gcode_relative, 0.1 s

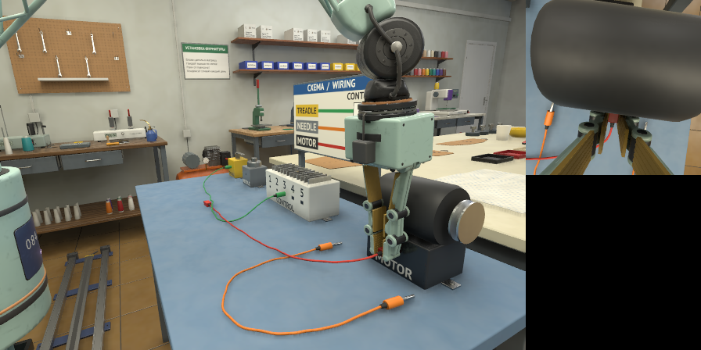R 774 -430 67, 7 0 -100, 0 -100 0, 17. Camera 358 -787 334, 42 88 -24, 90 -44 -4

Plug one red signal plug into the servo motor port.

G91 G1 X2.3 Y0.6 Z0.2 A0.0 B0.0 C0.0 S0.0
